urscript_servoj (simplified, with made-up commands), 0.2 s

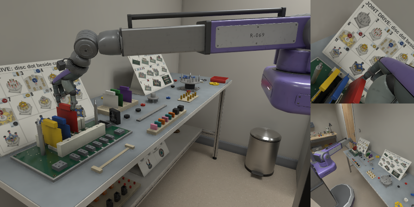R joints -26 86 223 -24 -58 44, 792 300 151, -2 1 -100, 98 -19 -2, 28, tips 16 12 122, 16 77 123, 7 32 70, -8 28 64, -17 31 56. Torso joints 704. Base. Camera 285 866 394, 30 -90 -32, -95 -32 2
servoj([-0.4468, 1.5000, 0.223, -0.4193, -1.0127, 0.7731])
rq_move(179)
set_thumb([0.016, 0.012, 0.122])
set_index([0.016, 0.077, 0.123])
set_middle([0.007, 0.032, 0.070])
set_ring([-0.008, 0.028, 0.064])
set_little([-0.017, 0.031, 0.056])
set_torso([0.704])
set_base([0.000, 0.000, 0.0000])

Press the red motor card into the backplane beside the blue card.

servoj([-0.4461, 1.5007, 0.223, -0.4185, -1.0130, 0.7721])
rq_move(219)
set_thumb([0.016, 0.028, 0.120])
set_index([0.017, 0.059, 0.121])
set_ring([-0.008, 0.028, 0.063])
set_little([-0.016, 0.032, 0.057])
